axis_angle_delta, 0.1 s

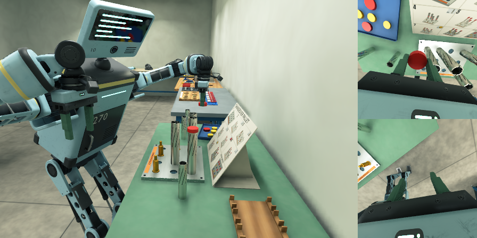R 342 -387 316, 0 1 -100, -1 -100 -1, 65. L 483 320 266, 0 1 -100, 20 -98 -1, 45. Base. Camera 836 -837 542, -37 88 -29, 92 39 2

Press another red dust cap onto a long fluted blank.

right position: 0.0 0.0 0.0; rotation: 0.44 -0.65 -0.63 0.1
left position: -1.4 -4.8 1.5; rotation: -0.77 0.62 -0.17 0.3; gripper: 3.5
base: 0.0 0.0 0.0
